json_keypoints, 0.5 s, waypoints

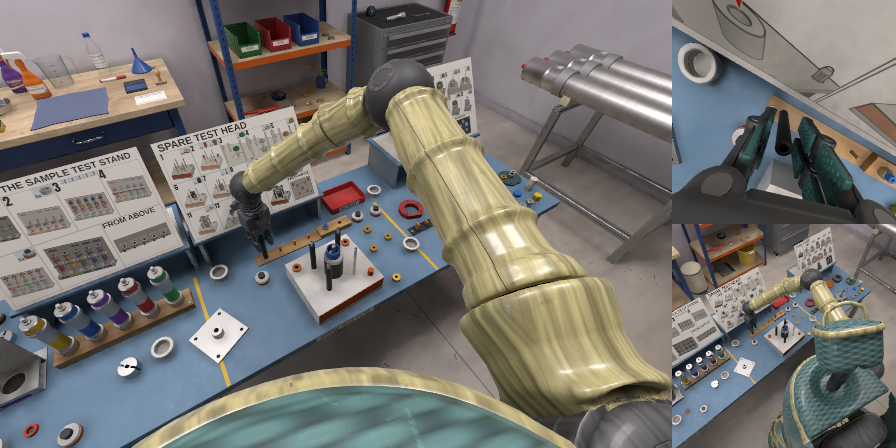R 805 31 97, 1 0 -100, 46 -89 0, 32. Head -16 48. Camera 126 -23 884, 64 -19 -74, -28 -96 0
{"arm": {"points": [804.2, 30.9, 216.9, 793.0, 53.9, 96.8, 816.7, 7.9, 97.0]}, "head": [-0.284, 0.837]}

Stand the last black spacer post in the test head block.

{"arm": {"points": [803.9, 32.0, 216.7, 798.2, 42.9, 96.6, 810.4, 19.1, 96.8]}}
